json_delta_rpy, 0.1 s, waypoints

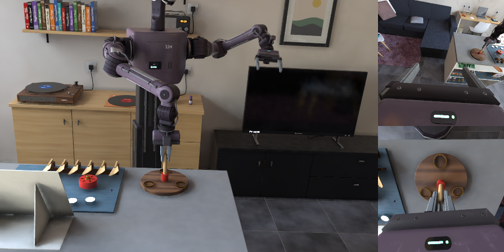R 593 -105 123, 0 0 -100, 23 97 0, 15. L 274 552 420, 79 -30 -53, -32 -95 5, 110. Base. Camera 2029 -567 855, -87 34 -36, 34 94 5

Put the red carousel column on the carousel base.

{"right": {"position": {"x": 0.0, "y": -0.1, "z": 0.3}, "rotation": {"roll": -0.1, "pitch": 0.1, "yaw": 0.0}, "grip": 0.24}, "left": {"position": {"x": 0.0, "y": 0.1, "z": -0.1}, "rotation": {"roll": 0.1, "pitch": -0.1, "yaw": 0.0}}, "base": {"forward": -0.1, "left": -0.3, "turn_left": 0.0}}
